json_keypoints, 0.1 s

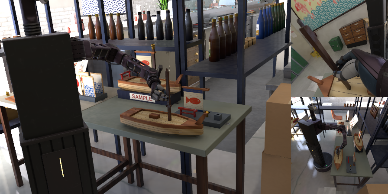R -92 -535 176, -79 -43 -43, -45 89 -7, 7, tips 14 27 105, 22 46 106, 5 48 106, -9 36 47, -18 35 43. Base. Camera -1334 80 629, 88 -36 -30, -40 -91 -8
{"arm": {"points": [3.2, -483.7, 228.0, -86.0, -547.4, 177.1, -98.2, -522.9, 175.3], "thumb": [13.6, 26.6, 104.8], "index": [21.5, 45.7, 106.1], "middle": [5.4, 47.6, 105.6], "ring": [-8.8, 36.3, 47.2], "little": [-18.3, 35.2, 42.5]}, "base": [0.0, 0.0, 0.000]}

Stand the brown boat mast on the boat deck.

{"arm": {"points": [4.0, -483.6, 222.0, -86.8, -544.0, 170.8, -95.7, -526.1, 169.5], "thumb": [14.5, 39.0, 101.1], "index": [19.2, 38.4, 103.3], "middle": [5.0, 42.4, 103.1], "ring": [-9.0, 36.5, 47.2], "little": [-18.0, 35.2, 42.4]}, "base": [0.0, 0.1, 0.000]}
